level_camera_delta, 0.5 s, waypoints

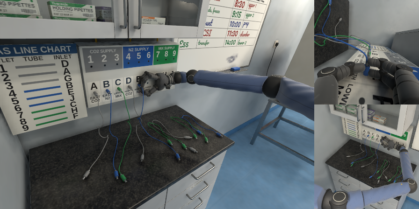R -73 345 851, -86 8 -51, -4 -99 -10, 5, tips 0 -15 158, 15 11 160, -15 15 160. Base. Camera 644, 3 47 88, 100 -7 0

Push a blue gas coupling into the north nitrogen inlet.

R514501504500500500519t500492501i500511500m500510500 B500500500
